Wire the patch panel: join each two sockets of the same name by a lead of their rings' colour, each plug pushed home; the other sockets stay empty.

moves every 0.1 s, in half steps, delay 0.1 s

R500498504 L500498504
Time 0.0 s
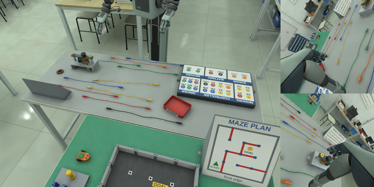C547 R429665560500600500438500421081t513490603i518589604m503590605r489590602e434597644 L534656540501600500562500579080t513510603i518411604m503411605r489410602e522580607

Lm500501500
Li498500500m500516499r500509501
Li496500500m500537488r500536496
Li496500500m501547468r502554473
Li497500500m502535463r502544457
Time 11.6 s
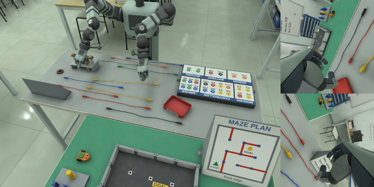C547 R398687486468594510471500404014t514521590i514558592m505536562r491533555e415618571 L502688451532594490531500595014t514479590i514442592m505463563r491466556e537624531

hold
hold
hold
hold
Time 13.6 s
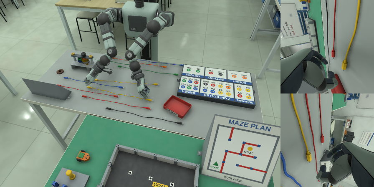C547 R399721485434572522468500405014t514521590i514558592m505536562r491533555e435642551 L502722451566572479530500595014t514479590i514442592m505463563r491466556e514646525

hold
L500498502
hold
R498502502 L500502502
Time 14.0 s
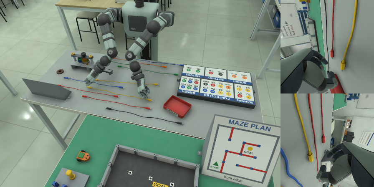C547 R399721486434572522468500405014t514521590i514558592m505536562r491533555e435643551 L502722451566572479530500595014t514479590i514442592m505463563r491466556e514647525

R498518502 L504516500
R498536500 L508532500
R498546500 L508542500
R498544500 L504540500
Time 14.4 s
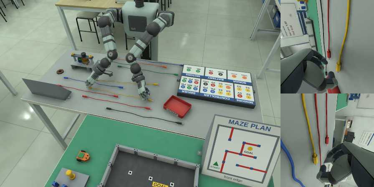C547 R398728485434572522468500405014t514521590i514558592m505536562r491533555e435648549 L504728450566572479530500595014t514479590i514442592m505463563r491466556e513651524

R500534502 L502532502
R500522504 L502522502
R500510504
hold
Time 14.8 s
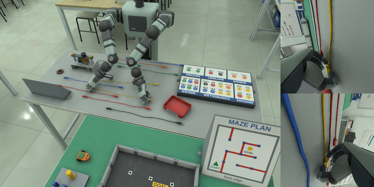C547 R398733485434572522468500405014t514521590i514558592m505536562r491533555e435652548 L504733450566572478530501595014t514479590i514442591m505463563r491466556e513654524

L500500504502500500500
hold
Rt500500501
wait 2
Rt501501500i500498500 L500500504t500499500i500502500
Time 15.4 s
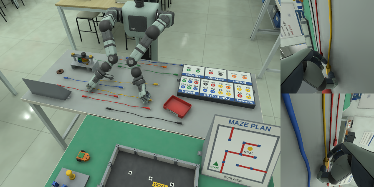C547 R398733485434572522468500405014t514521591i514558591m505536562r491533555e435653548 L504733450566572479530500595014t514479590i514441591m505463563r491466556e513655524

Rt501505500i500495500 Lt501495500i501505500
hold
Ri501495500 Li501505500
R500502502i501495500 Li500505500
Ri501495500 Li500505500
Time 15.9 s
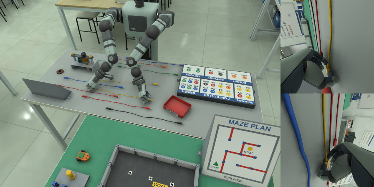C547 R398733485434572522468500405007t514525590i515554592m505536562r491533555e435653548 L504733450566572479530500595007t515475590i515446591m505463563r491466556e513655524

Rt500502500i500495500 Lt500499500i501505500
Rt500502500i500495500 Lt500498500i501505500
R500502504t500499500i500499500 Lt500497500i500503500
Rt501505497i501494496m500500499 L502502504t501496498i501505497m500500499r500500499
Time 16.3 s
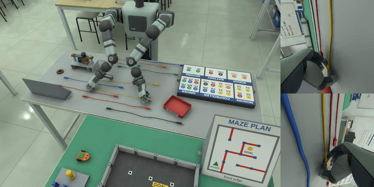C547 R398733485434572522468499405004t514526591i515550592m505536562r491533555e435653548 L504733450566572479530500595004t515474590i515450592m505464563r491466556e513655524

Rt502512493i503488492m500500497r500500498 Lt501489494i502511493m500500497r500500497
Rt502516491i503485490 Lt502484491i503515490
Ri503486492m500500497r500500497 Lt502485492m500500497
R502492502t502514494i503487493m500500497 L498492504t502486494i503513493m500500497r500500498
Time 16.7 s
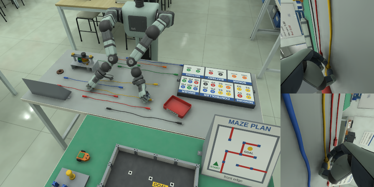C547 R398733485434572522468500405001t514528589i516548590m505536559r491533553e435653548 L504733450566572479530500595001t515471589i516452590m505463560r491466553e513655524

R506482502t502515493i503485492r500500498 L496482504t502485493i503515492r500500498
R510462500500500498500t502513494i503487493m500500497r500500498 L494462504t501487494i502513493m500500497r500500498e506482502
R514446497500502496500t501508496i502491495r500500498 L494446506500500504500t501492496i502509495r500500498
R524434495500506488500t500505497i501494496m500500498r500500498 L502434504504494512500t500495497i501507496m500500497r500500498
